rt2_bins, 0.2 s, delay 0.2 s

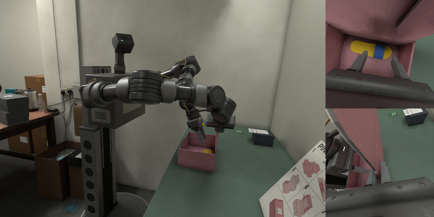R 623 -80 204, -9 78 -62, 99 11 0, 8. L 551 -20 119, 43 1 -90, 1 -100 -1, 64. Base. Camera 663 -970 493, -33 92 -23, 94 34 3

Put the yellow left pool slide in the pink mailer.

0 128 128 128 128 128 128 242 125 173 128 128 128 128 108 128 128 128
